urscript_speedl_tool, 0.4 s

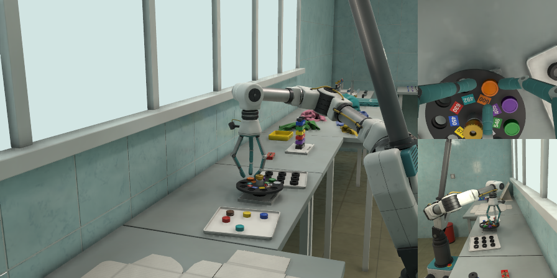R 140 468 1561, 0 100 0, 94 0 34, 35, tips 0 -24 200, 21 12 199, -21 12 199. Base. Camera 1361, 0 21 98, 100 2 0

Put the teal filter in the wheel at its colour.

speedl(in_tool([-0.174, -0.098, -0.070, 0.00, -0.01, -0.02]), a=5)
rq_move(204)
set_thumb([0.000, 0.000, 0.000])
set_index([0.000, 0.000, 0.000])
set_middle([0.000, 0.000, 0.000])
set_base([0.000, 0.000, 0.000])
